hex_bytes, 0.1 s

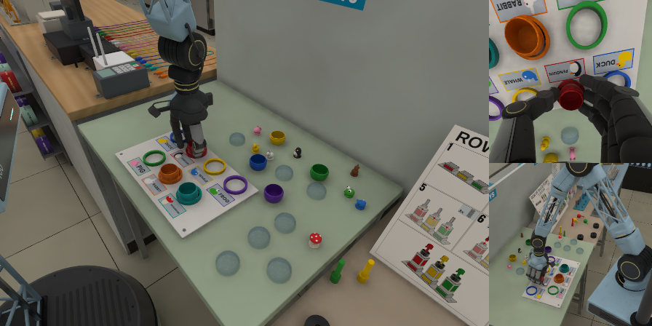R -137 509 671, -1 100 3, -45 -4 89, 40, tips 0 -31 176, 30 24 177, 0 32 178, -30 27 177. Base. Camera 548, 2 65 76, 100 -2 0

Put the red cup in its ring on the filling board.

8097FB7F2800800800D5A8007CF80E80080080080083380980080F806800800800
